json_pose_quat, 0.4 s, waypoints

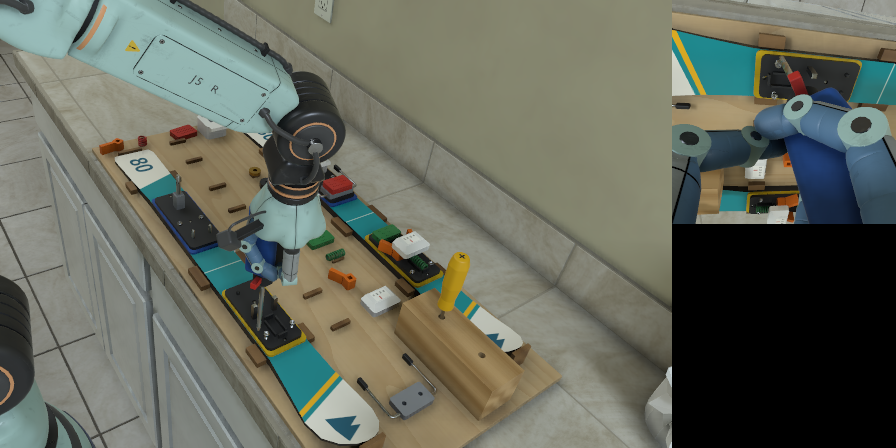R 336 -34 190, 6 14 -99, 38 91 15, 21, tips 0 -4 136, 11 -17 131, -7 31 142. Base. Camera -21 -519 750, 53 58 -62, 80 -59 13
{"arm": {"position": [0.336, -0.034, 0.190], "rotation": [0.015, 0.193, 0.978, 0.075], "gripper": 0.021, "thumb": [0.000, -0.004, 0.136], "index": [0.011, -0.017, 0.131], "middle": [-0.007, 0.031, 0.142]}, "base": [0.000, 0.000, 0.000]}

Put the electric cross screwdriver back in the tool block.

{"arm": {"position": [0.359, -0.057, 0.226], "gripper": 0.018, "thumb": [-0.001, 0.004, 0.131], "index": [-0.020, 0.000, 0.120], "middle": [0.022, -0.016, 0.097]}}
